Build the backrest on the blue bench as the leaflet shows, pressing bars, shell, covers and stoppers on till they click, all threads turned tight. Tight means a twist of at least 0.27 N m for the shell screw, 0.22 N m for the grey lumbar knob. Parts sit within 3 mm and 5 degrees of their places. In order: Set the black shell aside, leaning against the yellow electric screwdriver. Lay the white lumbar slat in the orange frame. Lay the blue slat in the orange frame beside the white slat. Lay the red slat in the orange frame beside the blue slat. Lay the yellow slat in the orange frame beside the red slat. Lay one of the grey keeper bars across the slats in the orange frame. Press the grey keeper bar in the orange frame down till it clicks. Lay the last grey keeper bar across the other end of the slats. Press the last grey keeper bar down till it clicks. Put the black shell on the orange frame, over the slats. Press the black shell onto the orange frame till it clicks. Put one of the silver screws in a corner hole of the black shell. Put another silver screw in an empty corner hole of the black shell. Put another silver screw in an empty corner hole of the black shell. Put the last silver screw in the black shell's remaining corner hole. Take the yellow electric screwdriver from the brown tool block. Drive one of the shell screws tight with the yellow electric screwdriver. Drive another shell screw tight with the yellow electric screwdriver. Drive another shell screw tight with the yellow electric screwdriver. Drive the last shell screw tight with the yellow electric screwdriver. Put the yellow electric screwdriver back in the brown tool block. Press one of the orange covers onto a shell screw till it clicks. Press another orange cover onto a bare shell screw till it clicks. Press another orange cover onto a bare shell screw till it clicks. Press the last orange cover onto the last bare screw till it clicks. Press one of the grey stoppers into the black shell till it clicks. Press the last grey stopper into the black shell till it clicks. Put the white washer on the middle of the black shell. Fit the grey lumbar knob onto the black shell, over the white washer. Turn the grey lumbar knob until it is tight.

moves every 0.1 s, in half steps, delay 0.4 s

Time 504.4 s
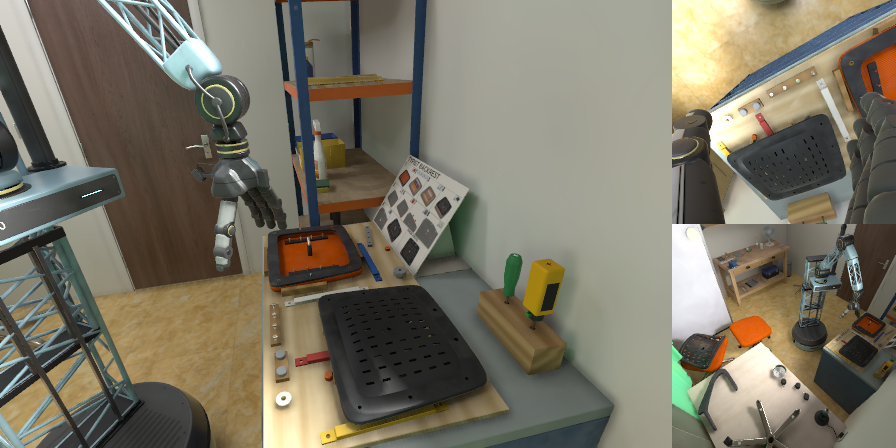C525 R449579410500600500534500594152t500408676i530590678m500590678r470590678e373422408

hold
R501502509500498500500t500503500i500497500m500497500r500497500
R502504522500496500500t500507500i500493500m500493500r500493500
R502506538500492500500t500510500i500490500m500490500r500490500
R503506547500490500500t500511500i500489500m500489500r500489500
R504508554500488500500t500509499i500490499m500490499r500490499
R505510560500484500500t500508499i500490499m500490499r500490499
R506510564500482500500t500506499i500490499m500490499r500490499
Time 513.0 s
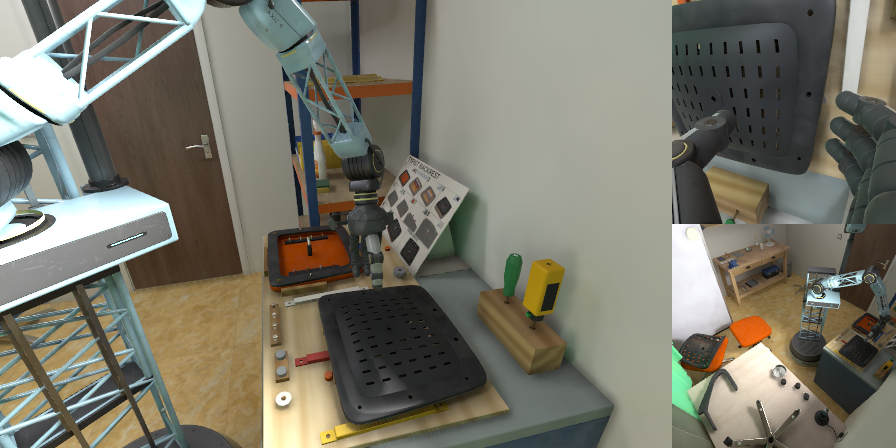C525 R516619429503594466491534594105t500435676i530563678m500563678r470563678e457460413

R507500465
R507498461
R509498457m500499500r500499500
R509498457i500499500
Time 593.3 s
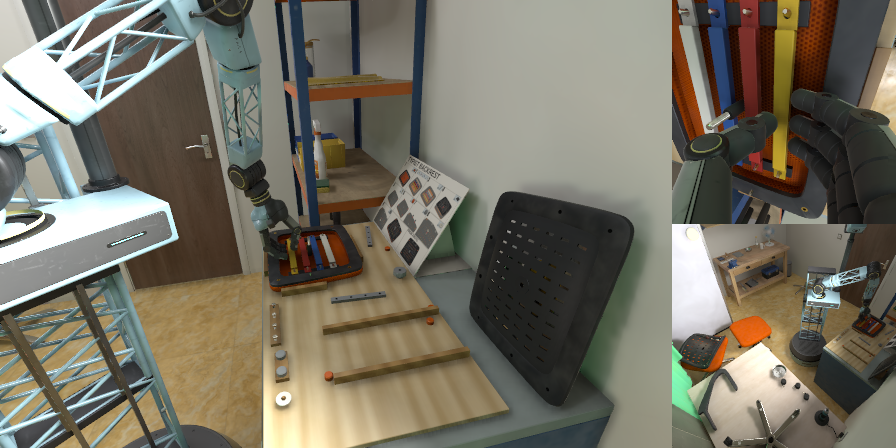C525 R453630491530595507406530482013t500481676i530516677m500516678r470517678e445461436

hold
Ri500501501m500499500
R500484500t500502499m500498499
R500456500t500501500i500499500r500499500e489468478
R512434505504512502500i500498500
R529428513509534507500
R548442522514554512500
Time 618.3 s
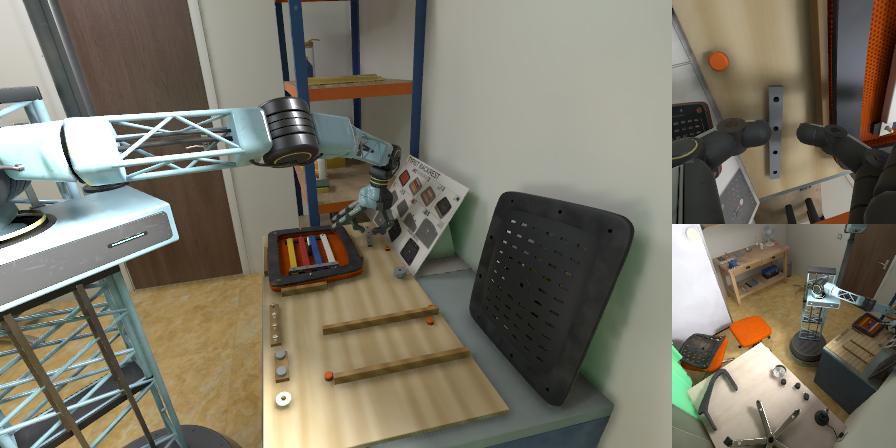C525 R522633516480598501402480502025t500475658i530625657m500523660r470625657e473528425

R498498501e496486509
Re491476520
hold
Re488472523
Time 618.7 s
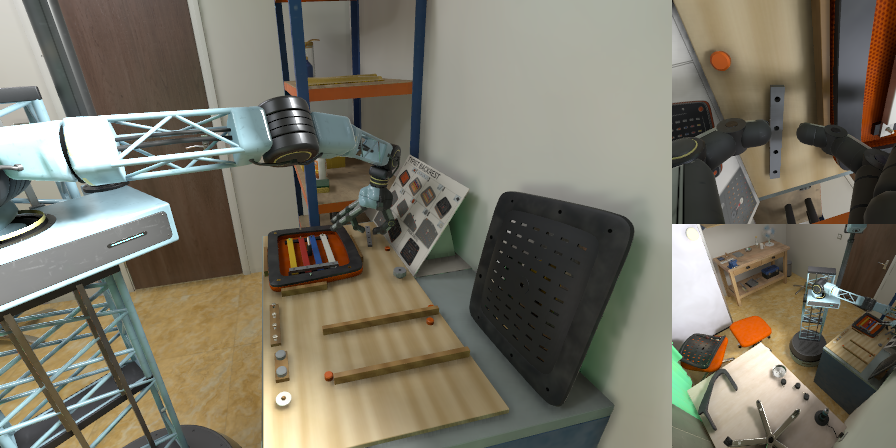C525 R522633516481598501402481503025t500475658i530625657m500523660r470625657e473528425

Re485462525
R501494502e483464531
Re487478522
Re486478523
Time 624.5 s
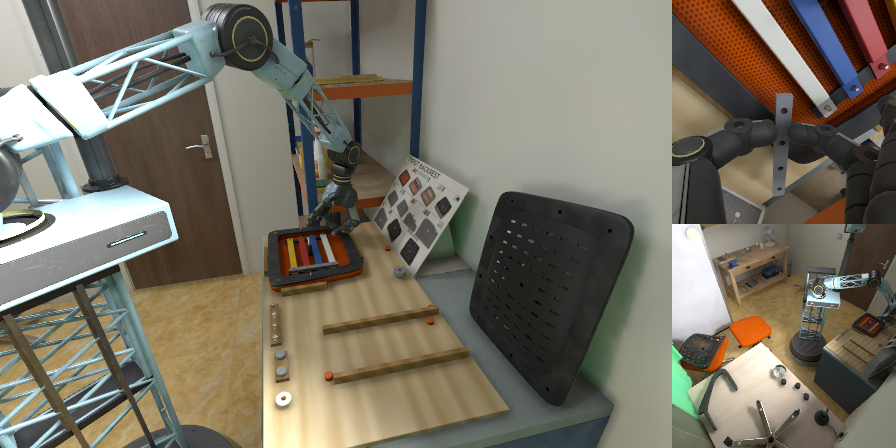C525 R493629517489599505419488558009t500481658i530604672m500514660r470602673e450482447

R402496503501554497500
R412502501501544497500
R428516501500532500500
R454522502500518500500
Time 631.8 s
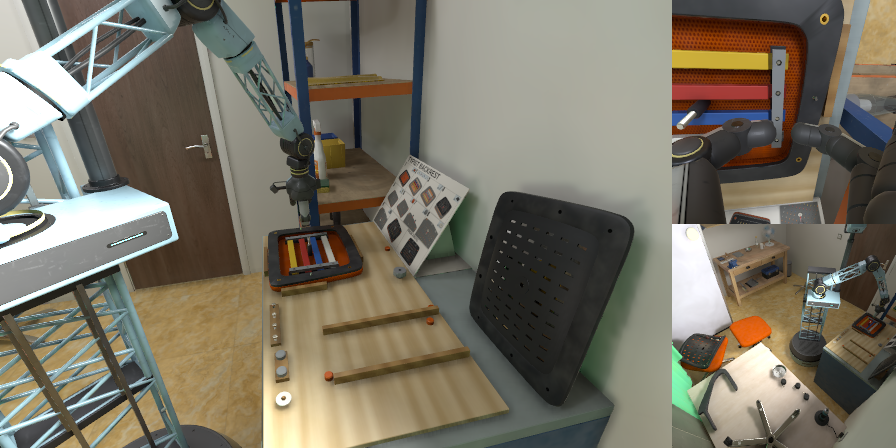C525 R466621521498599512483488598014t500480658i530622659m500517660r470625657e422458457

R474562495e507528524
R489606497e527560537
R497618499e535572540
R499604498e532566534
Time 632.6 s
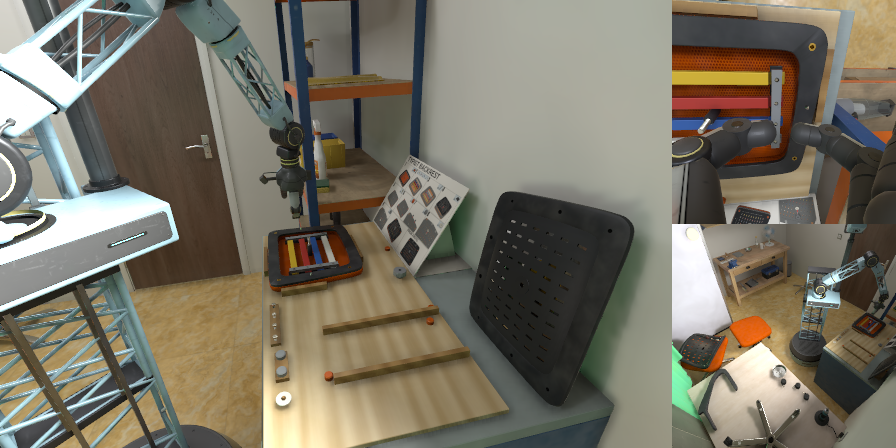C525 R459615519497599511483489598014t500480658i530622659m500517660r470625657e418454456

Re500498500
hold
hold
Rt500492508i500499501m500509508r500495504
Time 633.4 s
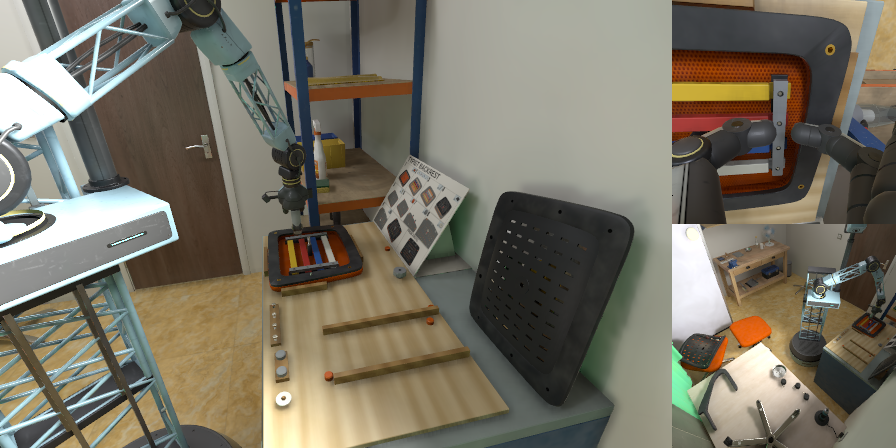C525 R458628519498599511483488598014t500480658i530622659m500517660r470625657e422462460

Rt500469495i500485506
Rt500483494m500512497
Rt500493497
R499494498t500499499i500498500m500502498r500497500
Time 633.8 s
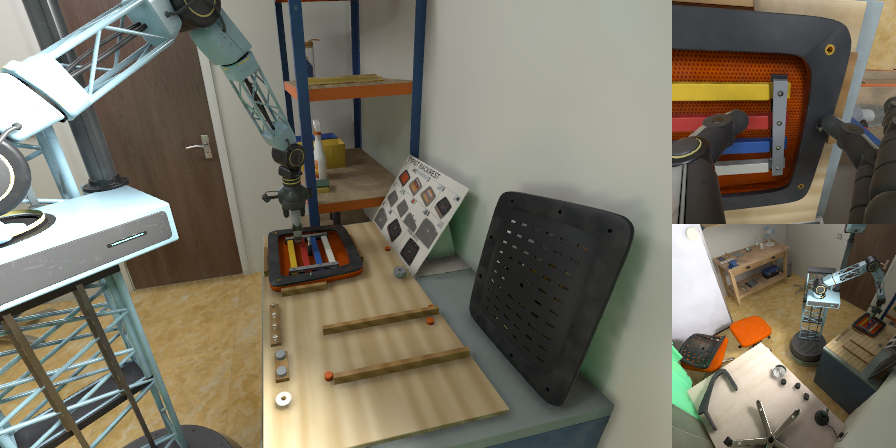C525 R459628519498599511483488598102t500438681i530606672m500564682r470602673e421462460

R502470499t500505500i500495500m500495499r500494500
R505440497t500509500i500491500m500491499r500491500
R517416485502504499500t500511500i500490500m500490500r500490500
R530412468501510497500t500511500i500489500m500490500r500490500
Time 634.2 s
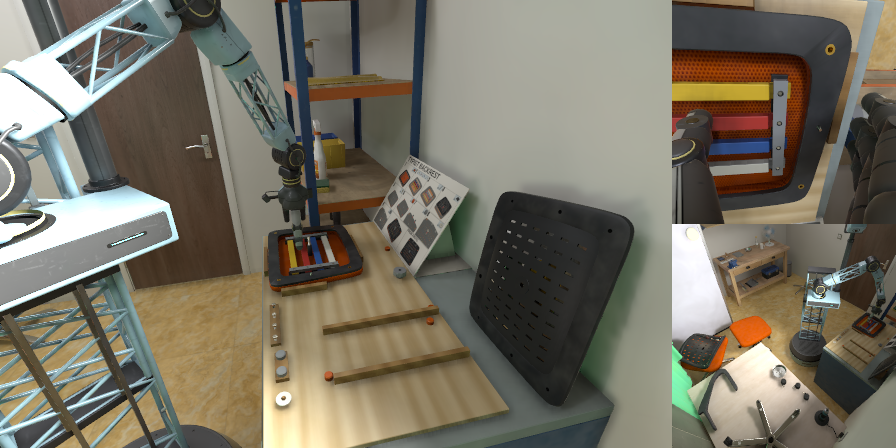C525 R458628519498599511483488598152t500408676i530591678m500588679r470591678e422462460

R553422452501516497500t500510500i500490500m500490500r500490500e489446458
R564438443499518498500t500508500i500489500m500489500r500489500
R573454435499520498500t500506500i500489500m500488500r500489500
R576462432500520496500t500506500i500488500m500488500r500488500
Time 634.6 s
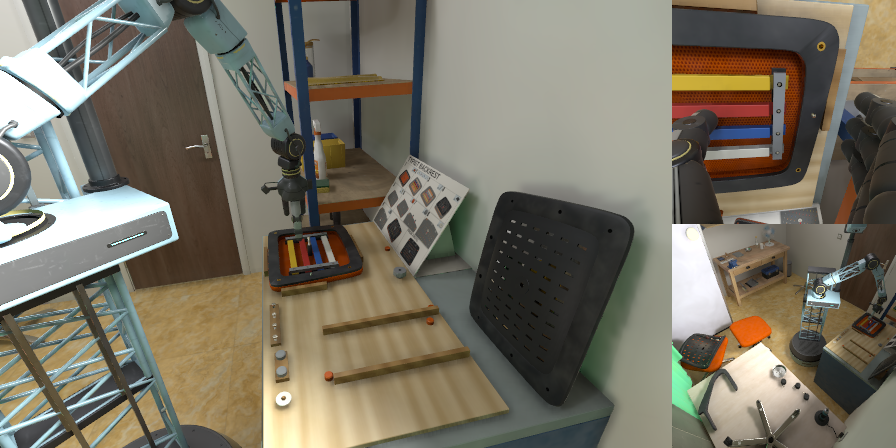C525 R460618518498599512484488598141t500415676i530582678m500580678r470581678e420455456

R578466428500522496500t500507500i500488500m500488500r500488500
R576464432501524495500t500508499i500488500m500488500r500488500
R576466432501524495500t500509499i500489500m500488500r500489500e509480469
R577466431501526495500t500509499i500489500m500488500r500489500e509482472
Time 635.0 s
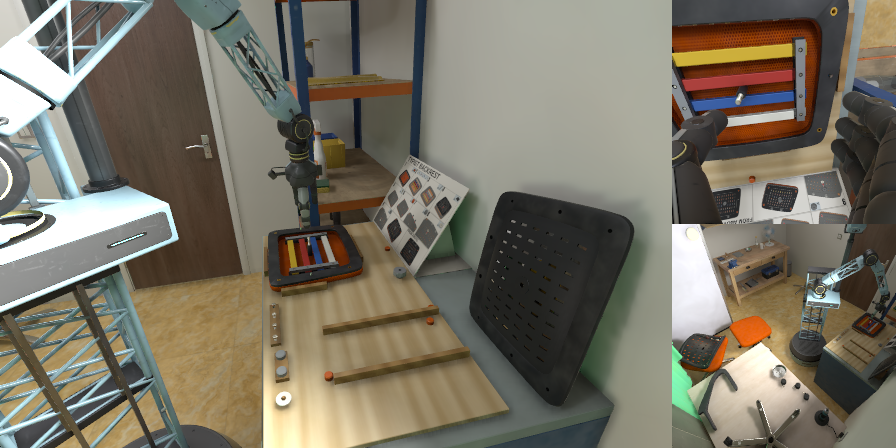C525 R472605507502599513495488599118t500426676i530569678m500567678r470568678e419445447

R576466432501526495500t500510500i500488500m500488500r500488500e509484472
R576466432501526495500t500511500i500488500m500488500r500488500e510484471
R576466432504526495500t500511500i500488500m500488500r500488500e510486471
R576464432504528495500t500511500i500488500m500488500r500488500e512488470
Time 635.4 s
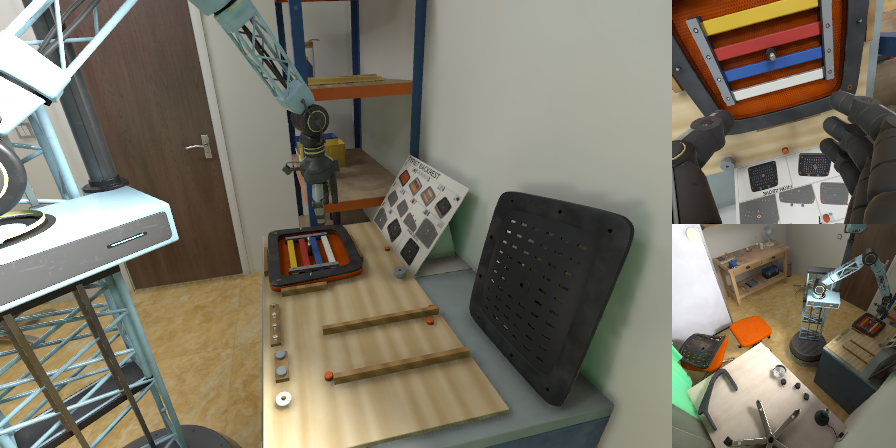C525 R487598493507599513511487598096t500434676i530555678m500553678r470554678e422441439

R574466433504528495500t500511500i500488500m500495500r500489500e512490470
R576466432503528493500t500511500i500495500m500495500r500495500e513490471
R574466433505528492500t500512500i500495500m500496500r500495500e513490471
R576466432506530494500t500512500i500498500e513492471
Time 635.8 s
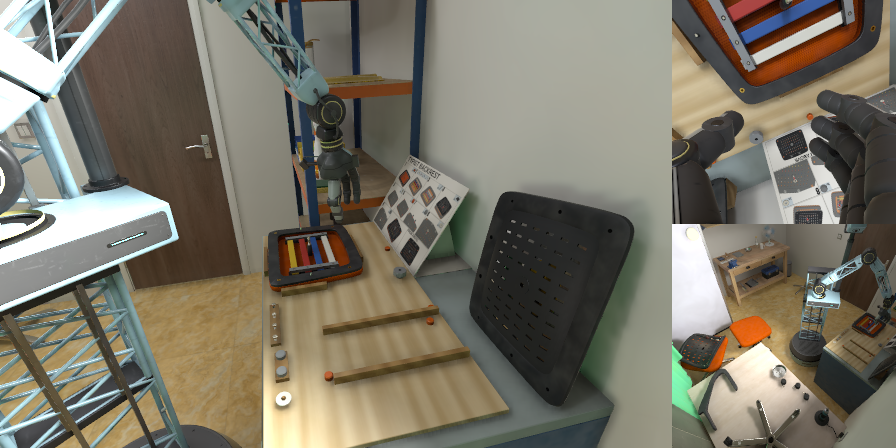C525 R501592480512598512526485595075t500443676i530543678m500541678r470543678e424437433

R574466433508528493500t500512500m500498500r500498500e514496473
R576466432508528493500t500502500i500498500m500498500r500498500
R574466433508528493500t500501500i500499500m500500501r500499500
R576466432509528495500t500502500m500500501r500499500
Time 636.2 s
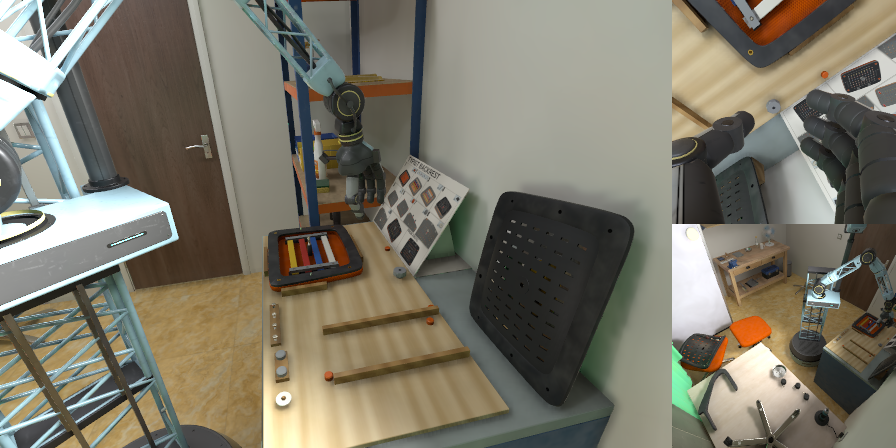C525 R518584464519597512546480586052t500457676i530532678m500532678r470532678e427435426

R576468432509528495500t500502500m500499500
R575468430509528495500t500505499i500498500m500498499r500499500
R573466431508526493500t500502500i500501500m500500499r500501500e520504479
R574466433508526493500t500502500i500501500e520506479
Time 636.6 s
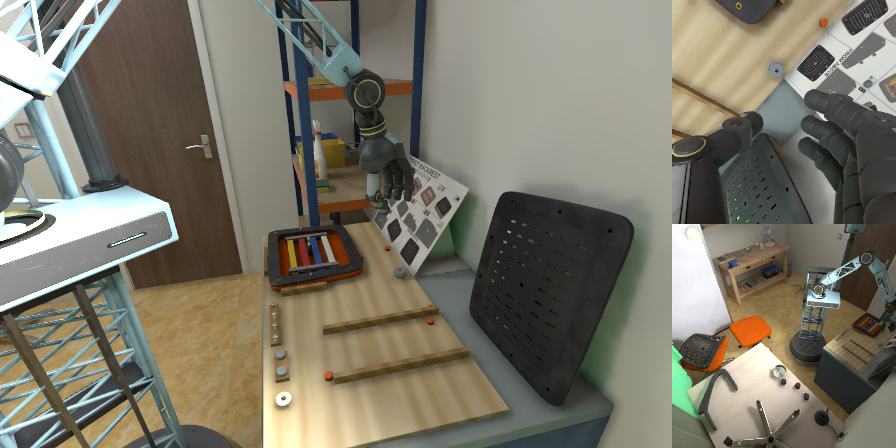C525 R531578452525596513560474576041t500465676i530529678m500529678r470529678e430434420

R575466434510526494500e523508477
R577466431510526494500
R576464429510524494500
R575466430509522495500
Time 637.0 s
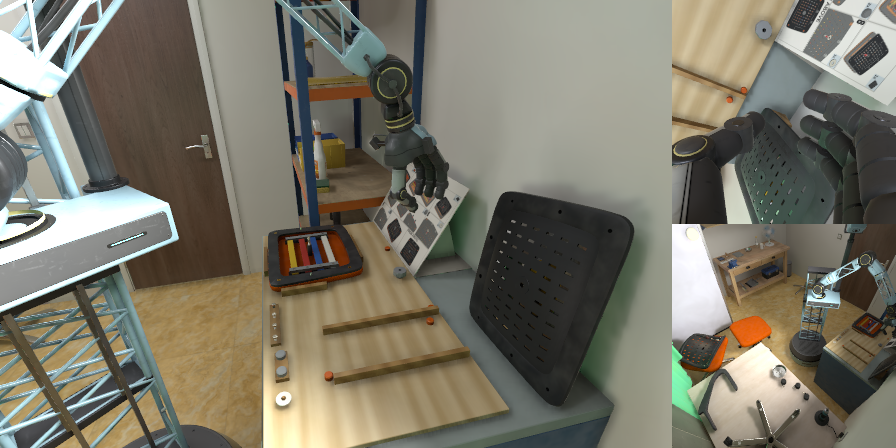C525 R548570436531594513574467559038t500467675i530528678m500528678r470528678e435435414

R576466432510522494500
R576466432510522494500
R576466429511520496500e533524473
R576466432510518497500e536528474
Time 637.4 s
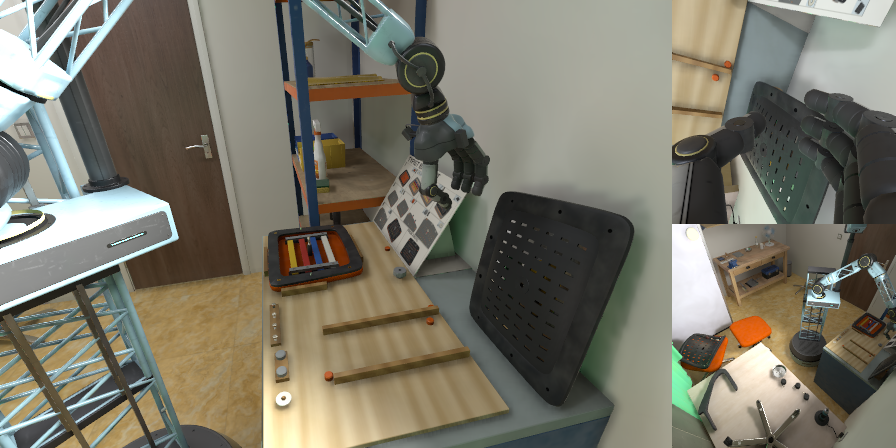C525 R563563422537592513582461543038t500468676i530530678m500529678r470530678e440437409

R573468435509516495500e536528471
R568470439507514496500e533526469
R556474446507512496500
R544480460505510497500
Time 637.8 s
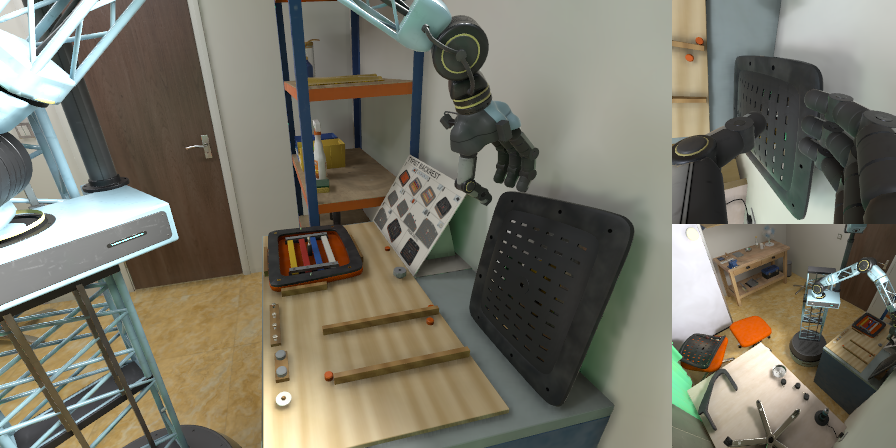C525 R579556408542590513586456527038t500468676i530530678m500529678r470530678e447441403

R524488478
R509494492
hold
hold
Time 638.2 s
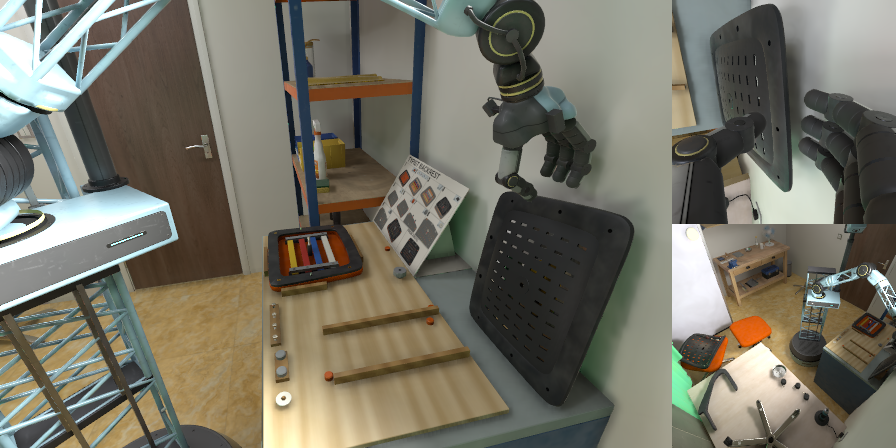C525 R592551395545588513587453516038t500468676i530530678m500529678r470530678e454447397

R504520502
R509538507500498500500
R508546505499498503500
R504538500499498505500
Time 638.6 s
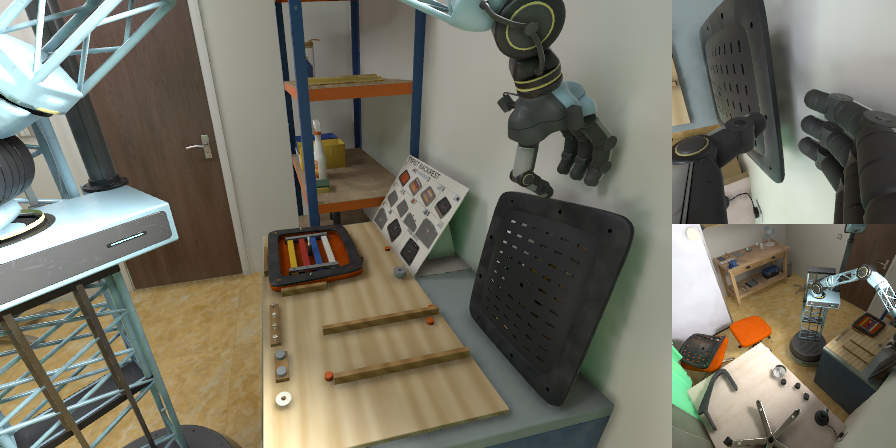C525 R596549392546588513587452513038t500468676i530530678m500529678r470530678e456449395

R498530497499500505500
R496528498499500505500
R496528498499500505500
R495526496499500505500
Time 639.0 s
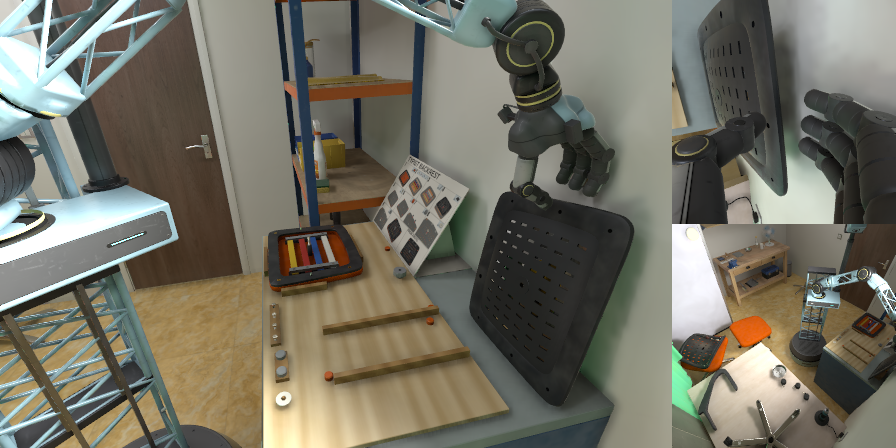C525 R597555393545588513587453514038t500468676i530530678m500529678r470530678e458452395

R497516495
R498504497499500503500
hold
Rt500501500i500498500m500499500r500498500
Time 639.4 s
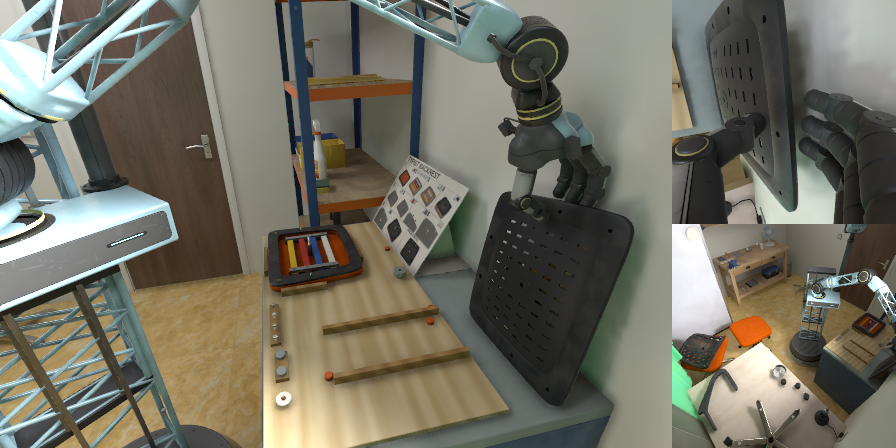C525 R597561393541590513589457515038t500468676i530530678m500529678r470530678e461456395

R500500500t500505500i500495500m500496500r500495500
hold
Ri500495500m500496500r500495500
Rt500504500i500495500m500496500r500495500
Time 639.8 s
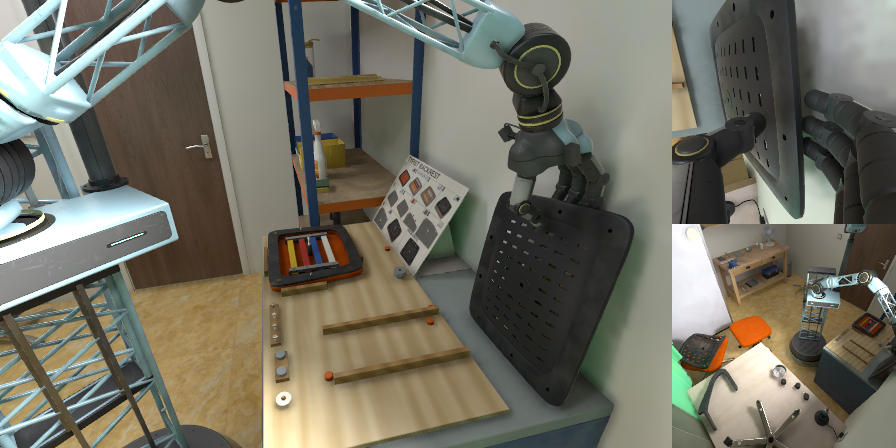C525 R596563392539591512590459515038t500468676i530530678m500529678r470530678e462457395

Rt500504500i500495500m500496500r500495500
Rt500504500i500495500m500496500r500495500
Rt500504500i500495500m500496500r500495500
Rt500504500i500495500m500496500r500495500
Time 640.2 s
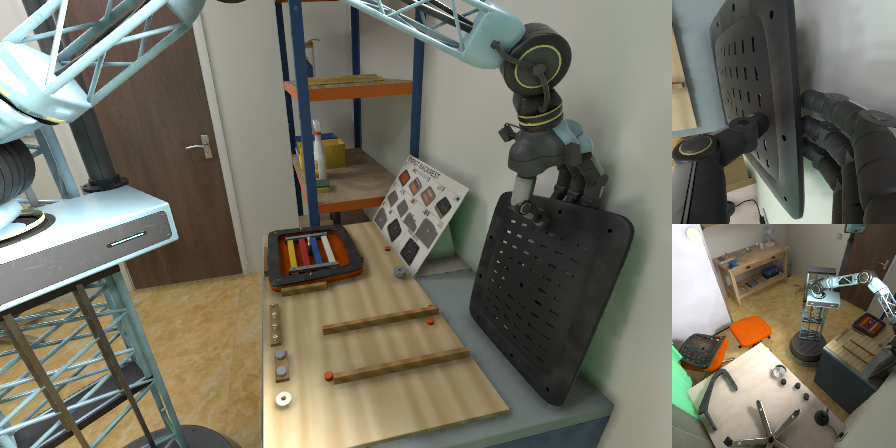C525 R596564392539591512590459515031t500472676i530526678m500526678r470526678e462458395

Rt500504500i500495500m500496500r500495500
Rt500504500i500495500m500496500r500495500
Rt500504500i500495500m500496500r500495500
Rt500499500i500499500m500496500r500499500
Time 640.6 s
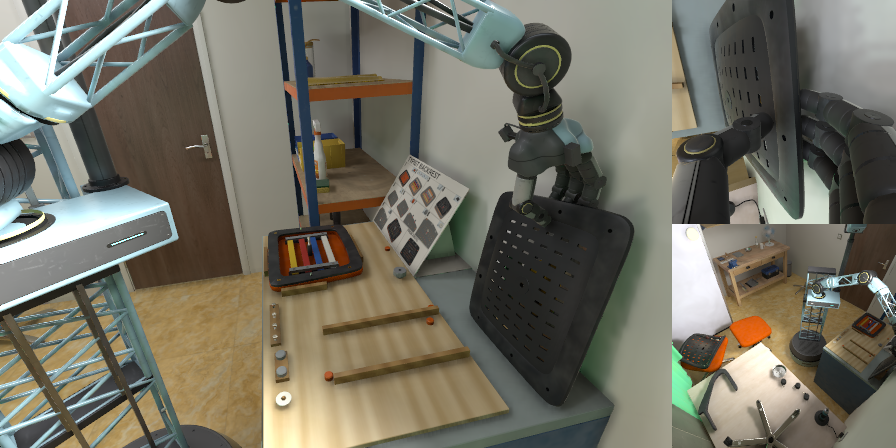C525 R596564392539591512590459515023t500476676i530520678m500522678r470520678e462458395

Rm500496500r500500499
Rm500495500
Rt500513495i500492497m500496498r500492497
Rt500525489i500486494m500490495r500485495
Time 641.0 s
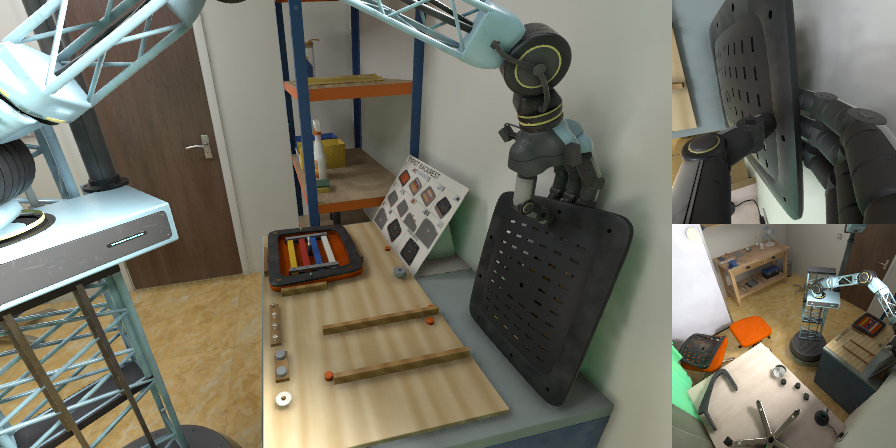C525 R596563392539591512590459515014t500480676i530515679m500516678r470515679e462458395

Rt500534483i500481492m500485493r500481493
hold
Rt500530484
Rm500485493r500482492
R497498499
R496496500501500502500
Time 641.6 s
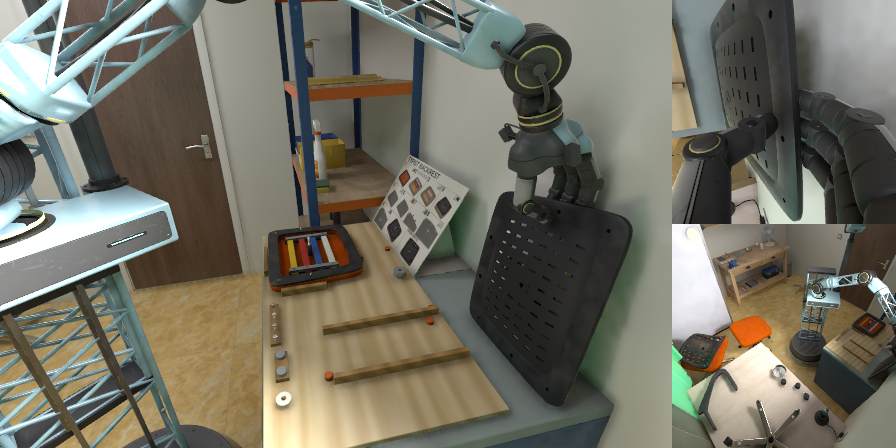C525 R596564392539591512590459515009t500481675i530513678m500514677r470513678e462458396

R492496498500498504500
R491496496499498505500
R486496497498498508500
R482494497497500514500
